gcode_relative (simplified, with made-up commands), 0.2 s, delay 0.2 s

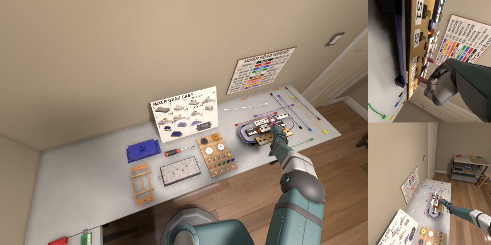R 619 588 127, 89 13 -44, -16 99 -4, 0, tips 17 43 106, 19 52 108, 7 45 62. Base. Head 82 58. Camera -50 242 930, 7 52 -85, 99 -14 0

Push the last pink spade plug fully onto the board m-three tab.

G91 G1 X0.1 Y0.2 Z0.7
M100 (thumb) -2.0 -6.5 7.1
M100 (index) -2.0 5.4 7.2
M100 (middle) 0.0 1.1 -2.0
